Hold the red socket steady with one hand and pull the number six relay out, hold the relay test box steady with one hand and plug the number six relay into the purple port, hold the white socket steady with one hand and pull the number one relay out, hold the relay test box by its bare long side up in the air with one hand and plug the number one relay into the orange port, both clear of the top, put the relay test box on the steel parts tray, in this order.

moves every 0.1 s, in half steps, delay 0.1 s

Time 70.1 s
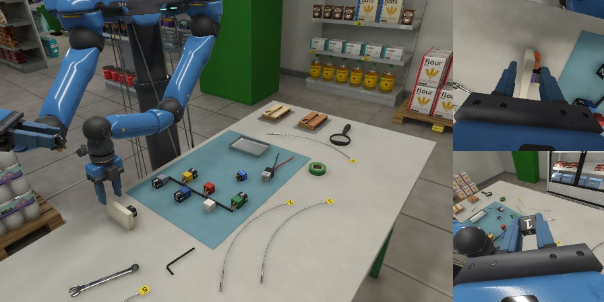C532 R406580399595529508509498400027e363607460 L406657438494600493563509577042e446617510

L498528500
L500516500
L500506500
hold
hold
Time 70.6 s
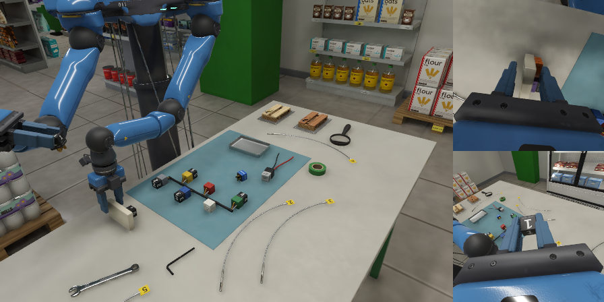C532 R406580399595529508509498400027e363607460 L405664437494600493563509577042e447618511

hold
hold
L500500500500500500460
L500500500500500500460
L500498500500500500460
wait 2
L500500500500500500473
hold
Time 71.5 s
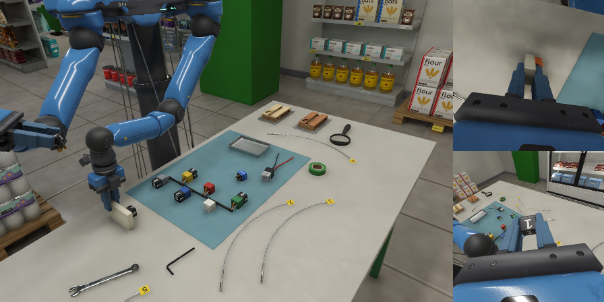C532 R406580399595529508509498400027e363607460 L405664437494600493563509577017e447618511

hold
L500494502
L501484502
L502466500
L504448501500502500500
L515444506499514504500
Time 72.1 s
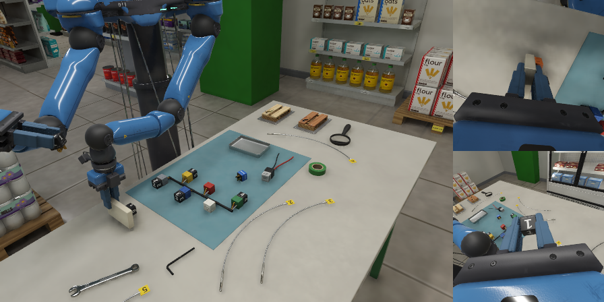C532 R406580399595529508509498400027e363607460 L406660437494600493563509577017e447617511

L534452512500530510500
R507502506 L553466519498546516500
R515506514500498500500 L567478522493560521500
R533516533500494502500 L573484523484568525500
R555526556500492502500 L573484521475568527500
